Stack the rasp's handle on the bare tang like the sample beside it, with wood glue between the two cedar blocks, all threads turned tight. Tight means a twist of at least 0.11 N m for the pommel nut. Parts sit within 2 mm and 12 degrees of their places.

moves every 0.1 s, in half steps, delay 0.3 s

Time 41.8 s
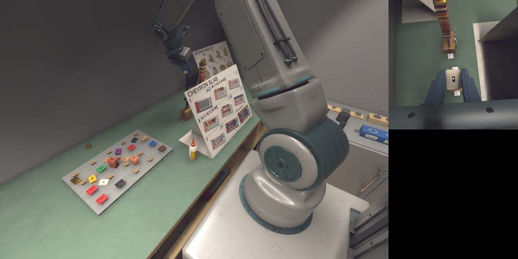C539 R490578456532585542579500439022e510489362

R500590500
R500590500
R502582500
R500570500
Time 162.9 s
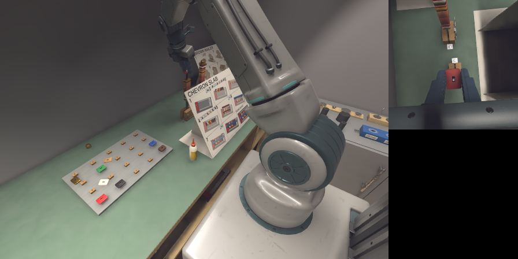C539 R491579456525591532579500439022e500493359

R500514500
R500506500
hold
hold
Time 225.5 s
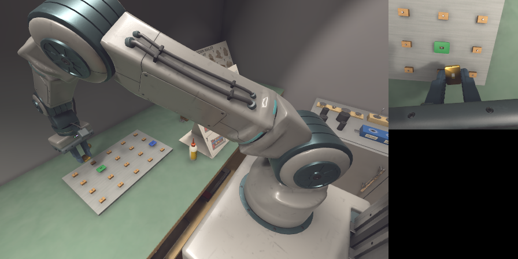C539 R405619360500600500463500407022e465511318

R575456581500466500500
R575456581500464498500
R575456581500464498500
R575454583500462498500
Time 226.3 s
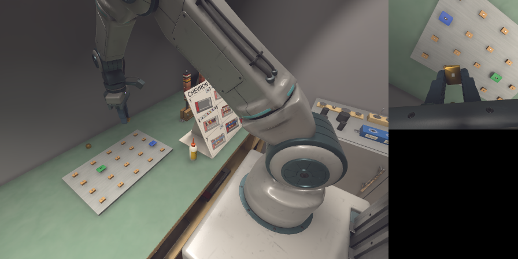C539 R434601392500600500509500400022e481495335

R575456581500464498500e541486538
R573454581500462500500e543488538
R573454581500464500500
R575456581500464500500
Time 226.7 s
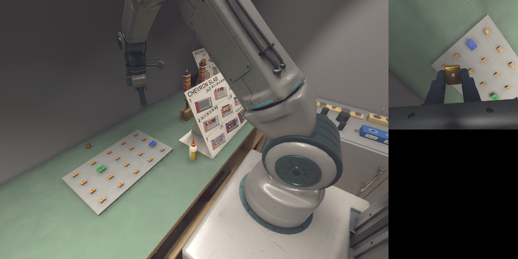C539 R449592408501600500535500406022e491490345

R575456581500466500500
R575456581500466500500
R575456581502468500500
R572458579502470500500
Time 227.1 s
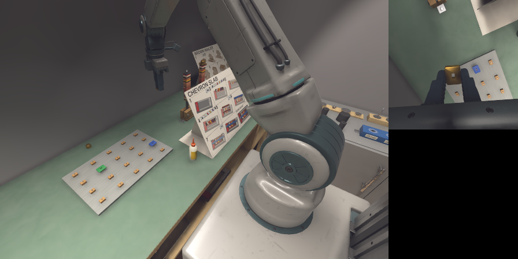C539 R464583425500600500557500418022e500488353

R568460574500474500500
R559468567500478500500
R542490546500486500500
R523508525
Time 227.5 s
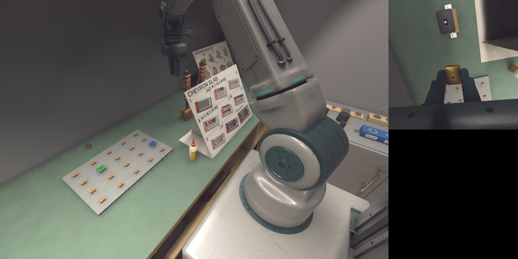C539 R480573444500600500575500434022e511490364

R507512509
hold
hold
hold
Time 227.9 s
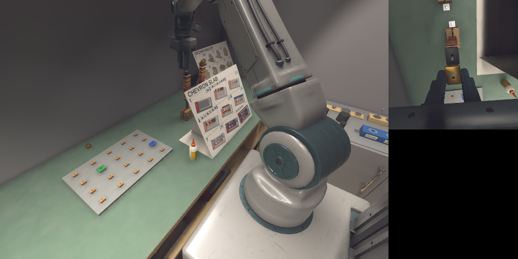C539 R486573450500600500579500439022e513493369

R509500509
R516502518e499512510
R517506521
R512510516
R507512507
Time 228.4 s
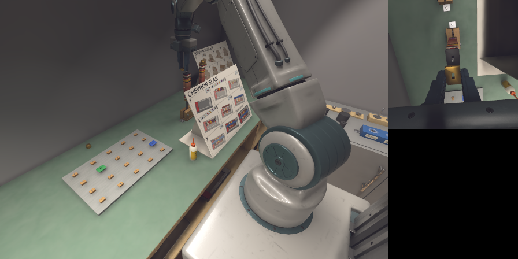C539 R486573451500600500579500439022e514493370

R504514503
R498516500
R498518500
hold
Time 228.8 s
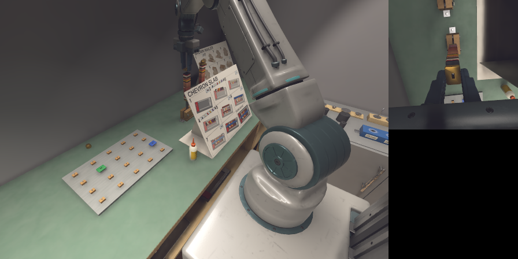C539 R489575454500600500579500439022e514496372

R500508500
hold
hold
R500506498
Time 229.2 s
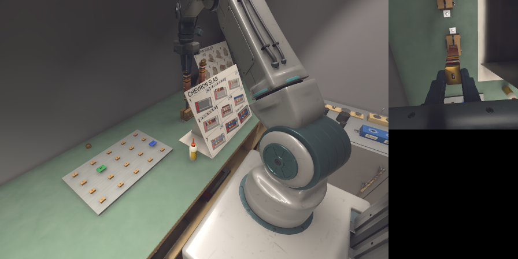C539 R489577454500600500579501439022e513496372

R500504498
R498504498
R499504496
R500504500
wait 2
R500502500
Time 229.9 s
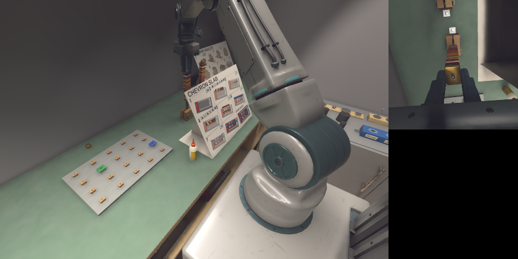C539 R489578454500600500579500439022e513496372

hold
hold
R500500500
R500502500
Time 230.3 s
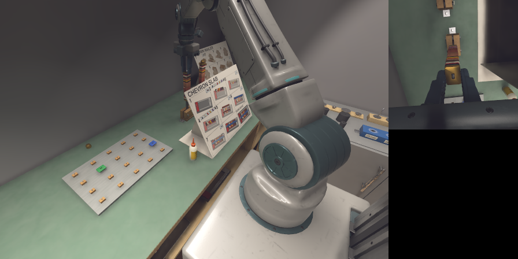C539 R489578454500600500579500439022e513497372

hold
hold
R500502500500500498510
R500502500500500498509
R500502500500500500500
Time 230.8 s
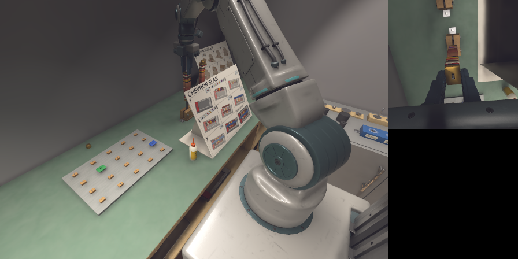C539 R489578454500600500579500439022e513497372

hold
R502496500
R500482500
R496466499
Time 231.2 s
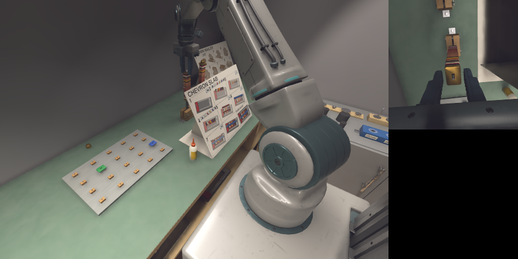C539 R489579454500600500579500439031e513497372

R481460489
R463468479500498500503
R438492467505492497500
R423516457507488495500
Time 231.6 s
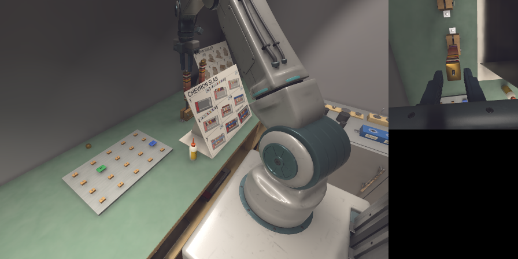C539 R489574454500600500579500439031e514496372

R414536452509484495500
R412544451509482495500
R414546452509482493500
R412548451509482493500
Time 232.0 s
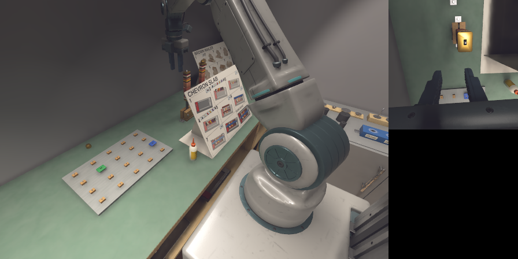C539 R476574447502600504583500444034e509494367

R412548451511480493500e444514466
R412546451513478496500e444516464
R412546451513478496500
R414546452513480496500
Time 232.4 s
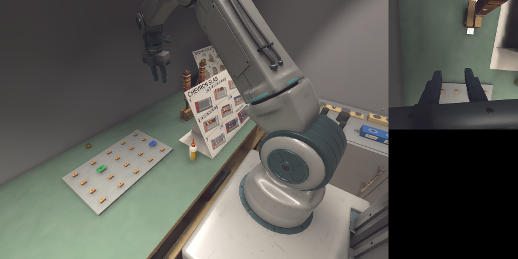C539 R458584436506599511589500455034e500494361

R414546452513480496500
R412546451513478496500
R410546451513478496500
R412548451512478498500
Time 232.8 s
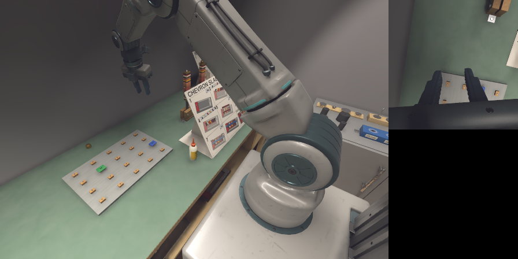C539 R438594425507597522596500471034e486500352

R412548451514478498500
R412546451514478500500
R410546451514478500500e448548456
R412548451512478500500
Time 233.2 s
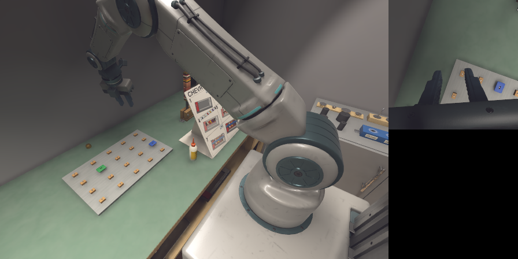C539 R423603416505595530599500484034e478505347

R412548451512480500500
R412548451512480500500
R412548451512480502500
R414552452512482502500
